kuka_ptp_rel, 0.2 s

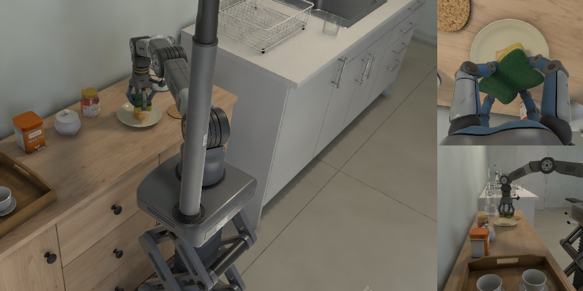R joints 27 72 43 0 65 -87, 495 -241 79, 0 0 -100, 51 86 0, 39, tips 0 -30 122, 38 0 123, 0 23 123, -38 0 122. Torso joints 266. Camera -599 887 1151, 42 -66 -62, -79 -61 10

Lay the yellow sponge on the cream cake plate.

PTP_REL {A1 -0.23, A2 5.37, A3 -4.30, A4 -0.01, A5 -1.05, A6 0.23}
GRIP(24.1)
